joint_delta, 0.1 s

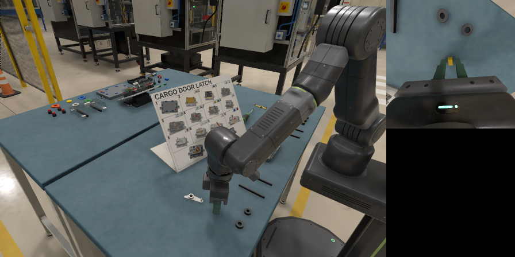R joints -67 50 76 0 54 -143, 338 494 24, 0 0 -100, -51 86 0, 24. Torso joints 487. Base. Camera 141 887 553, 51 -69 -52, -80 -60 2

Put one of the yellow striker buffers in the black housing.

R500500500500500500476 B500500500
